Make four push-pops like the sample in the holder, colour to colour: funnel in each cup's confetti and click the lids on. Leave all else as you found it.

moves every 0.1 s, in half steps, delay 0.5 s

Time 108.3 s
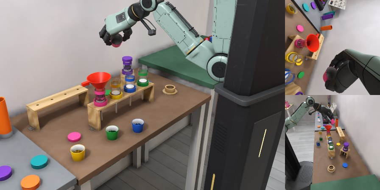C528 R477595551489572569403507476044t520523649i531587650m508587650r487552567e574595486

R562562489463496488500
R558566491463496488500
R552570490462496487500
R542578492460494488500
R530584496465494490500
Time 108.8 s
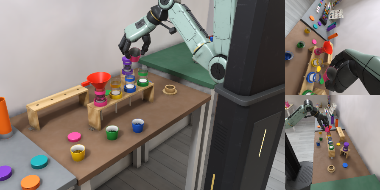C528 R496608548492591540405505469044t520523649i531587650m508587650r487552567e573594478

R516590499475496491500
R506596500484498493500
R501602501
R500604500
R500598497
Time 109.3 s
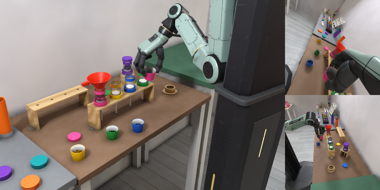C528 R512628543499600505407501462044t520523649i531587650m508587650r487552567e568595479

R501586499
R500566500
R500546500
R500530500
R500520500
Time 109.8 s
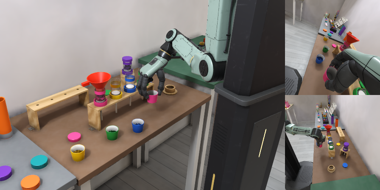C528 R514655543504600491408500460044t520523649i531587650m508587650r487552567e566595483

hold
hold
R500500500
hold
Rt501506499m500496499
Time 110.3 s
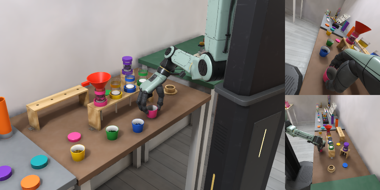C528 R514672542504600492408500460044t520523649i531587650m508587650r487552567e565595485

Rt500501500i500499500m500499500
Rt500499500i500501500m500501500
hold
Rt500499500i500502500m500501500
Rm500501500
R500494500t500496500i500504500m500504500
R500478500t500494500i500507500m500508500r500498505
R500454500t500491500i500510500m500510499r500498506
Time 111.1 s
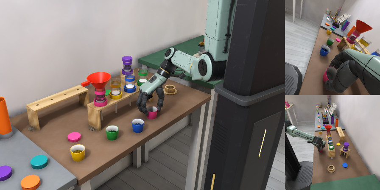C528 R514673542504600492408500460046t520522649i531587650m508588651r487552567e565595485

R500428500t500490500i500511500m500510499r500499507
R500410500t500489500i500511500m500510500r500499507
R500400500t500489500i500511500m500510500r500499506
R500398500497502500500t500489500i500511500m500511500r500499504
R496396499500506500500t500489500i500510500m500511500
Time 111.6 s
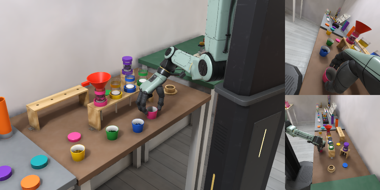C528 R514671542504600492408500460055t520518649i531592650m508593651r487551568e565595485

R486398494501512499500t500489500i500510500m500511500
R468408487503518497500t500492500i500509500m500509500r500500501
R446418483504520499500
R427430477506520500500
R417446473506520500500
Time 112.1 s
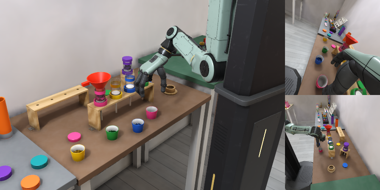C528 R514646542503600492408500461089t520502649i531610650m509610650r487549579e566595482

R414460473504520501500
R414470473504518501500
R415480471504518501500
R413486471506518503500
R410494471506520503500
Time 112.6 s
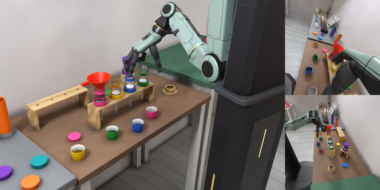C528 R503622539504600497403503476113t520490648i531623650m509622650r487549580e568595483

R405502470506520500500
R411514470506518500500
R424528474506518503500
R449536483503512503500
R482540493501506501500
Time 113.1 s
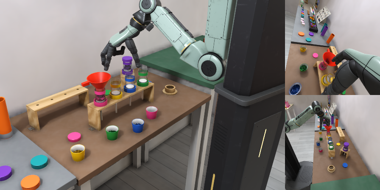C528 R479614531505600501400505494113t520490648i531623650m509622650r487549580e566595490

R501542501
R507538501
R506528503
R501512501
hold
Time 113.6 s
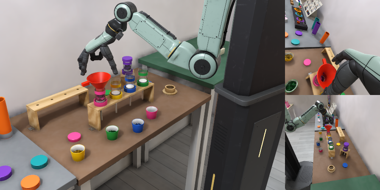C528 R458619524506600505401506511113t520490648i531623650m509622650r487549580e558595494

hold
hold
hold
Rt500505501i500498500m500497500
R499500499t500509501i500494500m500494500
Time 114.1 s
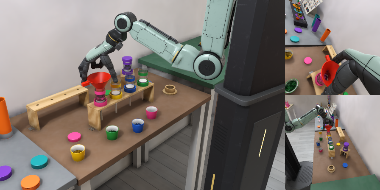C528 R459627524506600505401505512113t520490648i531623650m509622650r487549580e562595493

Rt500511500i500491500m500491500
Rt500510500i500491500m500490500
Rt500508500i500490500m500489500
Rt500499500i500502500m500495500
Rm500496500
R500498500t500506500i499499500m499500500r500500499
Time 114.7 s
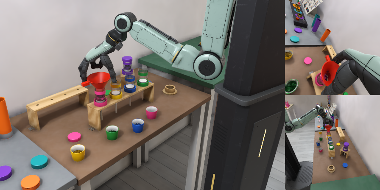C528 R458627524506600505401505512101t520497649i531617650m509618650r487549580e562595493

R500490500t500512500i499494500m500497499r500500496
R499480499t500516500i499492500m500496499
R499474499t500512500m500494499r500500496
R499472499t500512500i500492500m500492499r500500497
R503474503m500492500r500500497
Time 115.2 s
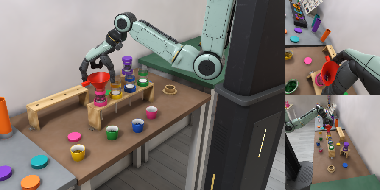C528 R458627524506600505401505512091t520501649i531614650m508608650r487549580e562595493

R511476511499500501500i500493501r500500497
R528480531497500503500t500513500r500501497
R546486553496500504500
R556492563494500506500r500501497
R556498563494500506500
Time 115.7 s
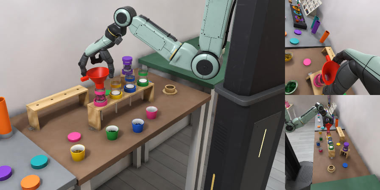C528 R458621524506600505401505512084t519506649i531610650m508607649r487549574e560595494

R544504547r500501497
R525506528499500501500
R510504513
R503502503
hold
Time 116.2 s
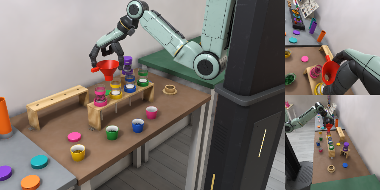C528 R469617536501600501401501512084t519506648i531610650m508607650r487550570e563595493

hold
Rt502512501r499501500
hold
hold
R501510499
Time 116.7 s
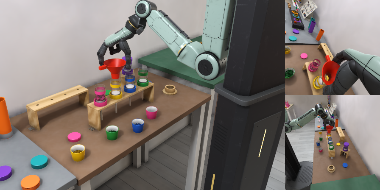C528 R474618541500600500401500511084t519506648i531610650m508607650r487551568e564595491

R503520497500500503500
R503524497
R501522499501500501500
R500522500
R500520500t500513500i499494500
R500518500
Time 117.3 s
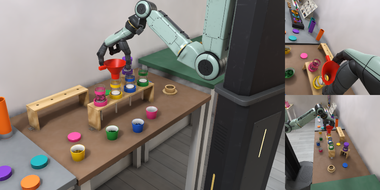C528 R474619541500600500401500511084t520505649i531610650m508607650r486552567e565595491

R501518501
hold
R500502500
hold
hold
